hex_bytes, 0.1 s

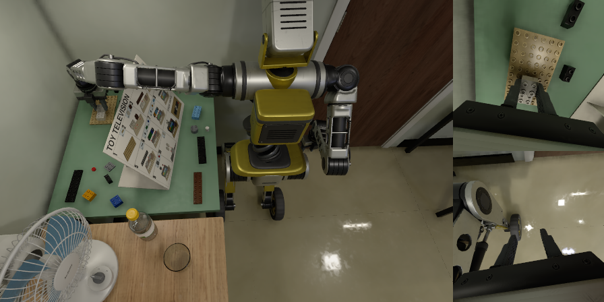R 472 1156 700, 0 100 0, 97 0 24, 48. L -507 879 726, 0 100 1, 100 0 8, 30. Base. Camera 1677, 3 86 51, 100 -4 0

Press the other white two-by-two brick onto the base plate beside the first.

800800800800800800913801800814800800800FFF800800800
